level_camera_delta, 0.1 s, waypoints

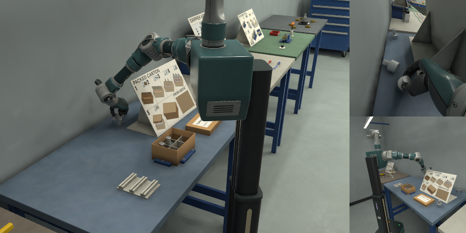R -295 813 1732, -26 90 35, 80 0 60, 19, tips 15 30 124, 24 63 126, 6 64 125, -10 40 66, -22 39 60. Base. Camera 878, 0 43 90, 100 0 0

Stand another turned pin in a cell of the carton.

R500490495499499500483t501517494i499489497m499489496r500500496l501500497 B500500500
